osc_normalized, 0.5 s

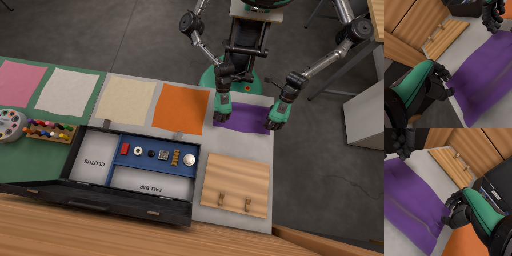R 638 -107 854, 0 -1 -100, 97 24 -1, 25, tips 15 27 124, 20 67 126, 4 67 125, -13 67 122, -28 69 109. L 640 98 856, 0 0 -100, -97 25 0, 24, tips 15 -27 124, 21 -67 126, 4 -67 125, -13 -67 122, -28 -69 109. Base. Camera 1038 -200 1687, -35 -4 -94, -16 99 1

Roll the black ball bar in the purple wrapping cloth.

[-0.001, 0.000, 0.041, 0.000, 0.000, 0.000, 0.48, 0.000, 0.000, 0.000, 0.000, 0.000, 0.000, 0.000, 0.000, 0.000, 0.000, 0.000, 0.000, 0.000, 0.000, 0.000, 0.003, -0.003, 0.041, 0.000, 0.000, 0.000, 0.49, 0.025, -0.016, -0.005, 0.001, -0.022, 0.001, 0.000, 0.000, 0.000, 0.000, 0.000, 0.000, 0.000, 0.000, 0.000, 0.000, 0.000, 0.000]
